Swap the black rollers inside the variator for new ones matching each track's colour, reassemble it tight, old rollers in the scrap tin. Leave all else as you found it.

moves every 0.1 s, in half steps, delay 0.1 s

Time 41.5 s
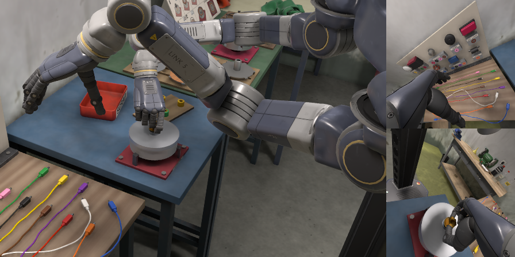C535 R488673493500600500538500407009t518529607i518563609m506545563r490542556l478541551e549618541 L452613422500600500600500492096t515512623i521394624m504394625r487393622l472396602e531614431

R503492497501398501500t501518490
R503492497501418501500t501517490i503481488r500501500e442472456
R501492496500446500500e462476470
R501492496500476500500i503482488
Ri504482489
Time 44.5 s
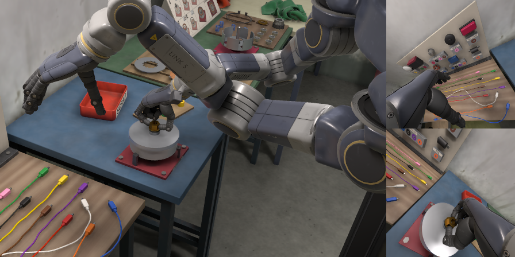C535 R488673493499600500410499543010t517529607i517565608m506544574r490540566l479539560e572643533 L452613422500600500600500492096t515512623i521394624m504394625r487393622l472396602e531614431

R503504500501502499500t501503497i501493496m500500499r500500499l500500499
R503500500501454499500t502512494i503484493m500500497r500500497l500501498e526476533
R501498499501414499500t502521489i504478488l501500497
R501498499500400500500m500500497r500500497l501501497e546432565
R503498497500398500500t502524487i504477486m500500497r500500497
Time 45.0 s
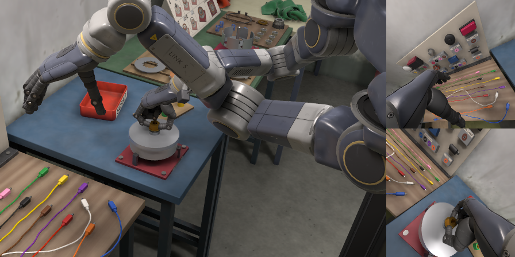C535 R488674494500600500401500512009t518529606i519563607m506544571r490540563l479539557e574640537 L452613422500600500600500492096t515512623i521394624m504394625r487393622l472396602e531614431

R503498497500402500500m500500497l500500498
R503498497500410500500i503476486m500500497r500500497l500500498
R501496499499414501500m500500497l500500498
R501496499499414501500i504477486m500500497r500501497l500501498
R501496499499414501500t502522487m500500497l500501498
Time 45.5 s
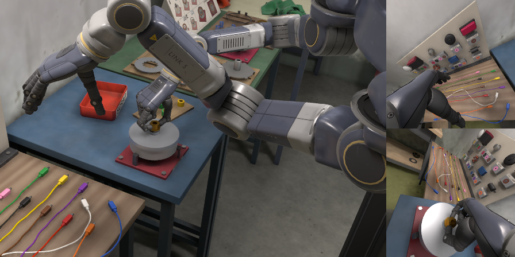C535 R488673493500600500427501432009t518529607i519563608m506544566r490540559l478540554e575621549 L452613422500600500600500492096t515512623i521394624m504394625r487393622l472396602e531614431

R500496497500408500500t502520488i504479487r500501498l500501498
R500496497500396500500m500501498r500501498
R500496497500386500500t500519489i504480488l500501499e394480469
R500494497499382501500t500518489i504481488m500501499r500501499
R501494496499382501500i504481489r500502499e390466451
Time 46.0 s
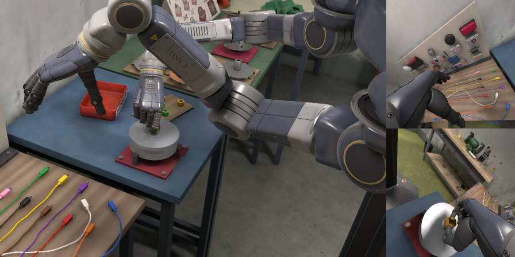C535 R488673493500600501513501401009t519529607i518563608m506545563r490542556l478542551e556618545 L452613422500600500600500492096t515512623i521394624m504394625r487393622l472396602e531614431

R501494496500382500500
R501492496500392500500
R501492496500414500500e438472452
R501492496500442500500e460478467
R501492496500472500500t500517490i504482489e477488481
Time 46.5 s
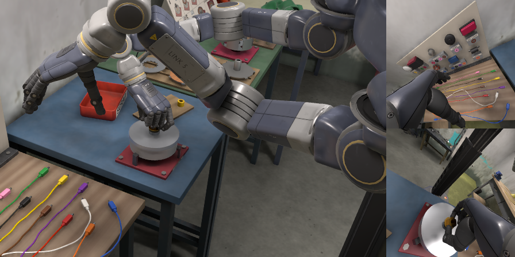C535 R488673493500600500587500451009t519529607i518563609m506545563r490543556l478542551e533610532 L452613422500600500600500492096t515512623i521394624m504394625r487393622l472396602e531614431

hold
hold
R500496494500506500500t500514493i503485492
R500502494500512500500t500505497i501494497
R500502494500516500500t500499500i500501500
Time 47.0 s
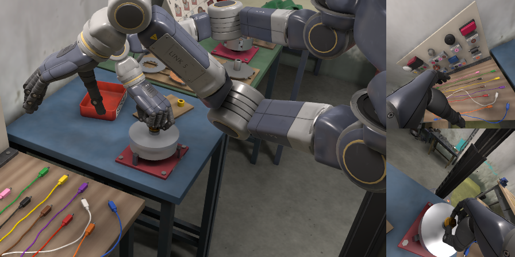C535 R488673493500600500589500455010t519529607i518563608m506545563r490543556l478542551e531609530 L452613422500600500600500492096t515512623i521394624m504394625r487393622l472396602e531614431

R500504497500522500500t500498500i500502500
R500504497500550500500t500496500i500503500
R500502497500584500500t499495501i499504500e555522541
R501502499500602500500t499493500i499508500m500499505r500499502l500500502
R501500501500610500500t498494500i498508500m500498507r500498506l501498505e592530551
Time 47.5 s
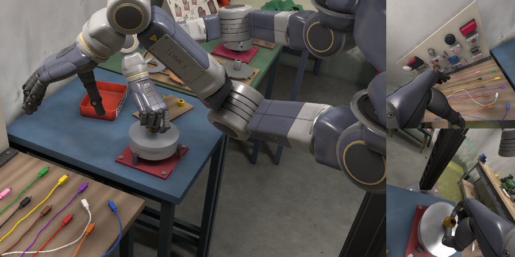C535 R488674493500600501558501418015t518525607i517566607m506545563r490543556l478542551e538613536 L452613422500600500600500492096t515512623i521394624m504394625r487393622l472396602e531614431

R503498500500612500500t499498499i500504500m500498508r500498504l501497505
R503496500500612500500t499501500i500499500m500500506r500498506l501498505e603526537
R503496500499608501500t500502500i500498500m500501504r500499505l500500503
R503498500499604501500m500501503l500500502e584508522
R503498497500596500500l500500502e565508512
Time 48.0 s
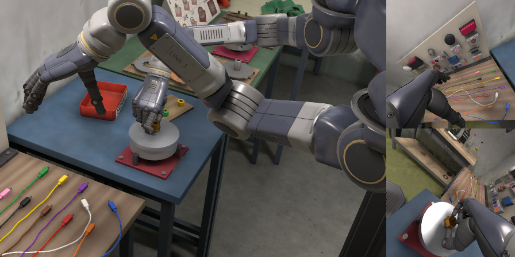C535 R488674494500600501459501409020t517523607i517571608m506543573r490540564l479540558e564620547 L452613422500600500600500492096t515512623i521394624m504394625r487393622l472396602e531614431

R503496497500590500500r500500501e554530496
R503498497499586501500
R503500497500586500500
R501498499500586500500
R501498499500594500500
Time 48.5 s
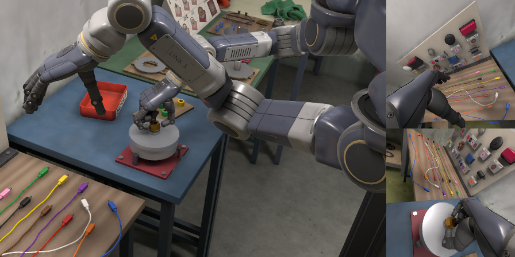C535 R489674493500600500405500469019t517523607i517571608m506544574r490540566l478539559e578627546 L452613422500600500600500492096t515512623i521394624m504394625r487393622l472396602e531614431

R503498500501604499500t500501500i500499500
R503498500503598500500t501509500i501491500
R503500500503578500500t500506499i500497499
R503502500501550499500t501511496i502490496m500500498r500500498l501500498
Rt500499500i500499500m499500500r500500501l501500500
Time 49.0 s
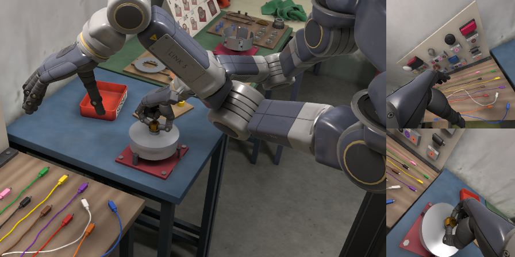C535 R489673493499600499412500548011t517529606i517566607m506544574r490540566l478539559e571644532 L452613422500600500600500492096t515512623i521394624m504394625r487393622l472396602e531614431

R503502500501478499500t501505498i502490497m500500499r500500499l500500499e510486518
R500500500501432499500t502514494i503483492m500500497r500500497l500500498
R501498499501404499500t502521489i504478487e550442564
R501498499500398500500m500500497l501500497
R501498499499400501500t503524487i505476486m500500497r500500497
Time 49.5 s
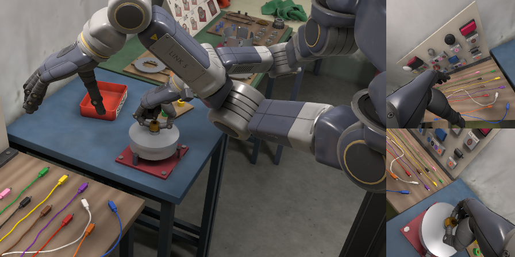C535 R488674494501600500400501502009t517529606i518564607m506544570r491540562l479539557e575638538 L452613422500600500600500492096t515512623i521394624m504394625r487393622l472396602e531614431

R501498499499406501500m500500497l501501498
R501498499499412501500t503524486m500500497r499500497l500500498
R501498499500414503500m500500497r499500497l500500498
R500496500500414503500t503523487i505478486m500500497r500501497l500500498
R499496499500412500500t503522487m500500497r500501498l500501498
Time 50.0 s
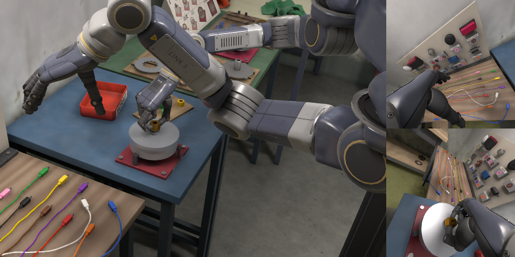C535 R488673493500600500432500426009t517529607i518563608m506544566r490540558l479540553e574621549 L452613422500600500600500492096t515512623i521394624m504394625r487393622l472396602e531614431

R499496499500402500500t502521488i504479487m500501498
R500496497499390501500t502520488r500501499l500501499
R500496497499384501500i504480488m500501499l500501499e390472468
R501494496500382500500t502519489r500502499
R501494496500382500500i502481488e390464445
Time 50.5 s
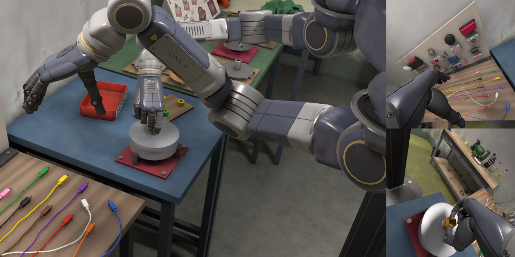C535 R488673493500600500524501403009t518530607i519563608m506545563r490541556l478541551e553617544 L452613422500600500600500492096t515512623i521394624m504394625r487393622l472396602e531614431

R501494496500386500500
R501494496500404500500r499501500e425470445
R501494496501426499500
R504496496501458499500
R504498498500484500500
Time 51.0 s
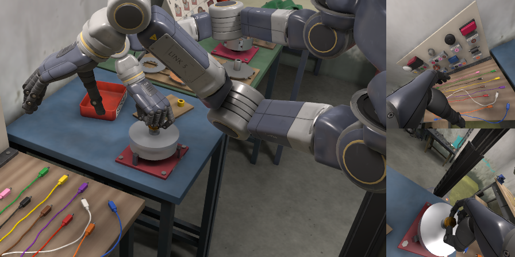C535 R488672493500600500590500455009t517530607i521563608m506545563r490543556l478542551e531609531 L452613422500600500600500492096t515512623i521394624m504394625r487393622l472396602e531614431

Rt504518490i501482489
hold
hold
R501492496
R504482498500502500500
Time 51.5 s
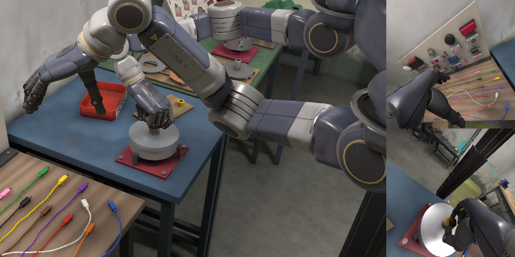C535 R488672493500600500591500458010t519529607i517563608m506545563r490543556l478542551e530609530 L452613422500600500600500492096t515512623i521394624m504394625r487393622l472396602e531614431

R516474518500510500500e513474524
R532474542500522500500e538470547
R547492564500546500500e575492566
R554516576500568500500e602516569
R557530579500580500500e622528563
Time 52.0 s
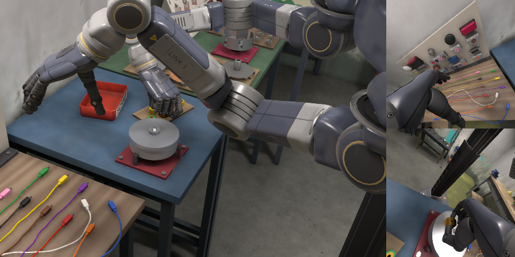C535 R496669504500600500577500436010t519529607i518563608m506545563r490543556l478542551e540605540 L452613422500600500600500492096t515512623i521394624m504394625r487393622l472396602e531614431

R556534578500584500500e627532549
R556532578500586500500e633532535
R556532578500586500500e632526520
R557532576500584500500
R557534576500584500500
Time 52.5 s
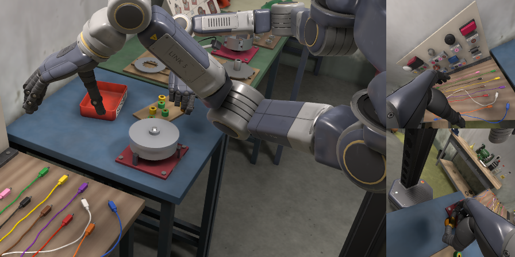C535 R511678526500600500507500400010t519529607i518563608m506545563r490543556l478542551e576613552 L452613422500600500600500492096t515512623i521394624m504394625r487393622l472396602e531614431

R556536578500582500500e615526480
R556540578500576500500e601522472
R547550564500556500500e569526471
R535560544501532501500t500518490e532528478
R518550522503512500500e507524487
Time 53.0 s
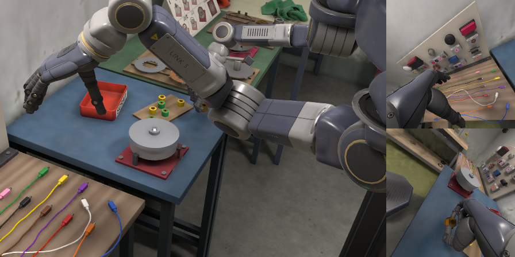C535 R524691545500600499445499417010t519529607i518563608m506545563r490543556l478542551e605620546 L452613422500600500600500492096t515512623i521394624m504394625r487393622l472396602e531614431

R506532506501504499500e494516494
R501518499
R503510497t500515492i503485492
Rt500506498i501494498
Rt500499500i500501500
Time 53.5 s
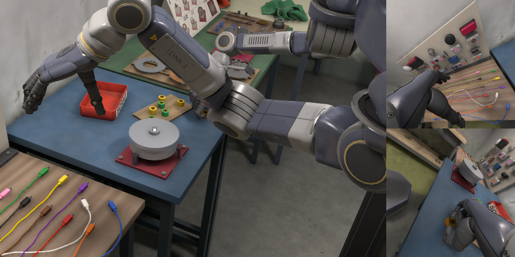C535 R526697547500600500442500419010t519530607i518563608m506545563r490543556l478542551e606624544 L452613422500600500600500492096t515512623i521394624m504394625r487393622l472396602e531614431

R501502499t500498500i500502500
R500498500t500496501i499503500
R501486499t500495500i499504500
R503474497t499491501i499510500m500499505r500500503l500499501
R503464497t498494500i499508500m500498507r500498506l501498505
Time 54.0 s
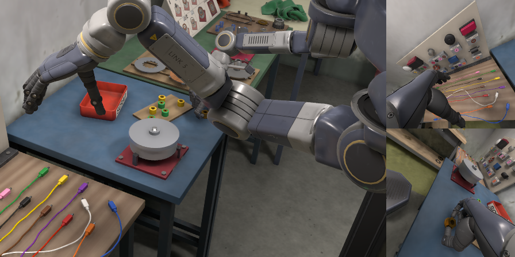C535 R526696547500600500442500419017t519525607i517567608m506545563r490543556l478542551e606624544 L452613422500600500600500492096t515512623i521394624m504394625r487393622l472396602e531614431

R501464499i499505500m500498508r500499504l500499504
R501476499t499500499m500500506r500498505l500499503
R501490499m500501504r500499504l501498503
Rm500501503r500498503
Ri500499500r500500502l501499502
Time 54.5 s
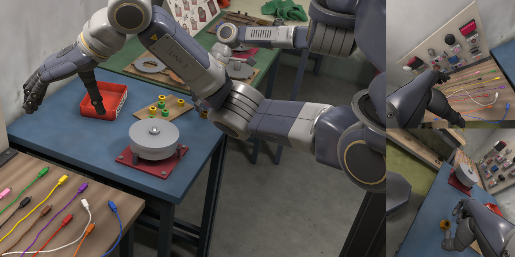C535 R526690548500600500442500419024t517520607i516574608m506544573r490541564l479538557e608622545 L452613422500600500600500492096t515512623i521394624m504394625r487393622l472396602e531614431

R501498496r500500502l500500501
R495494487t499500500
R485488475500504500500l500501501e496494504
R470478453500514500500e500492503
R457470435500526500500e504494501
R448464424501540501500l500500501e503492503
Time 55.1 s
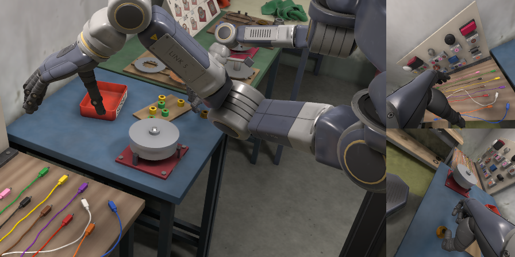C535 R522688542501600500438500422024t516520607i516573608m506544574r490540566l478539559e607621546 L452613422500600500600500492096t515512623i521394624m504394625r487393622l472396602e531614431

R445462418501552501500
R448462418500554500500
R450464419499552501500e472494512
R450466419499550501500e462534497
R448464418497552500500e446568482
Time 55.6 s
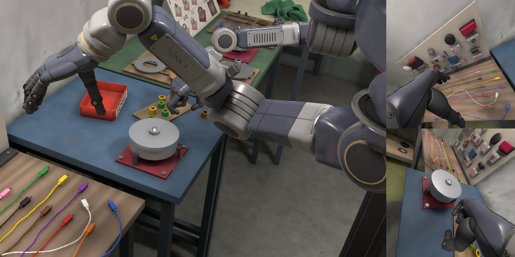C535 R507678521500600501410501456024t516520607i516573608m506544574r490540566l478539560e605617548 L452613422500600500600500492096t515512623i521394624m504394625r487393622l472396602e531614431

R445464418500556500500e422574475
R444464417501554501500e397574469
R448480424501544501500e396560467
R459508439500528500500e419540470
R473524461500514500500e454524476
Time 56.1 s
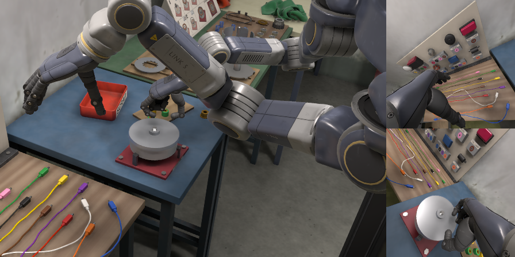C535 R492670499500600500400500500024t516520607i516573608m506544574r490540566l478539560e583636541 L452613422500600500600500492096t515512623i521394624m504394625r487393622l472396602e531615431

R490528482e487516485
R501526496e503510491
R503520500
R503512497
R501508499
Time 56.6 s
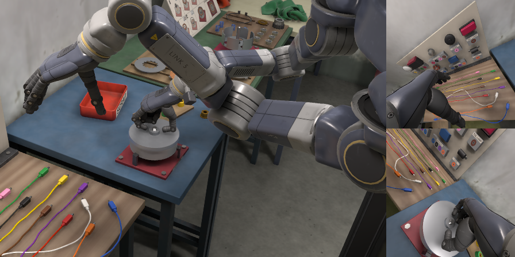C535 R489677494500600500400500507024t516520607i516573608m506544574r490540566l478539560e578640537 L452613422500600500600500492096t515512623i521394624m504394625r487393622l472396602e531614431

R501504499t501505500i501495500
hold
Rt501505500i501495500
Ri500495500
Rt500502500i500495500
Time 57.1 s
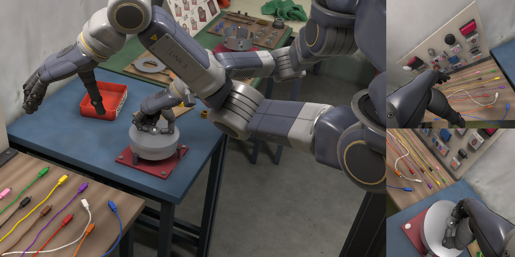C535 R488678494500600500400500506017t517524607i517568608m506544574r490540566l478539560e579640537 L452613422500600500600500492096t515512623i521394624m504394625r487393622l472396602e531614431

Rt500498500i499500500
Rt500500499i501498499m500500499r500500499l501501499
Rt500504498i501495498m500500497r500500497l501501497
Rt500506498i501493498
Rt500504499i501495498m500500497r500500497l501500497
Rt500505499i501494499m500500497r500500497l501500498
Ri501493498m500500497l501500498
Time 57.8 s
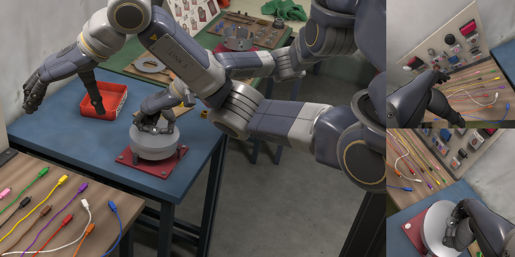C535 R488678494500600500400500506014t517526606i518566607m506544571r490540563l479540556e579640537 L452613422500600500600500492096t515512623i521394624m504394625r487393622l472396602e531614431

R501500499m500500497r500500497l500500498
Rt500506498i501492497m500500497l500500498
Ri501491497m500500497r500501497l500500498
R501494499m500500497r500501497l500501498
R501484499t501506497m500500497
